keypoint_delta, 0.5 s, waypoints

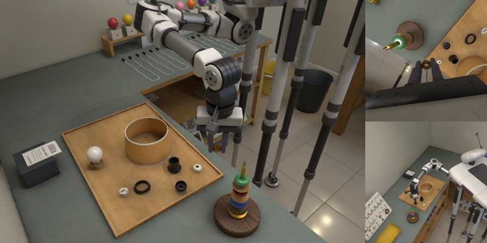R 80 532 566, 0 100 -1, -100 0 9, 23. Base. Camera 762, -2 61 79, 100 3 0

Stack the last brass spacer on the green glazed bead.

R565464458495500501505500500 B500500500
